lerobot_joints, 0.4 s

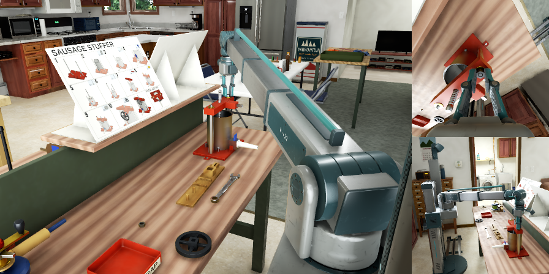R joints 56 99 255 255 0 -99 166, 589 -794 235, 0 -1 -100, -67 -75 1, 16. Torso joints 637. Base. Camera 48 573 603, 40 -84 -37, -90 -43 0
{"j1.pos": 55.8, "j2.pos": 99.2, "j3.pos": 255.0, "j4.pos": 254.9, "j5.pos": -0.3, "j6.pos": -98.7, "j7.pos": 166.0, "grip.pos": 17, "t1.pos": 636.7, "forward.pos": 0.0, "left.pos": 0.0, "turn_left.pos": 0.0}

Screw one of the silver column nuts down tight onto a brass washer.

{"j1.pos": 55.8, "j2.pos": 99.2, "j3.pos": 255.0, "j4.pos": 254.9, "j5.pos": -0.3, "j6.pos": -98.7, "j7.pos": 160.0, "grip.pos": 33, "t1.pos": 636.7, "forward.pos": 0.0, "left.pos": 0.0, "turn_left.pos": 0.0}
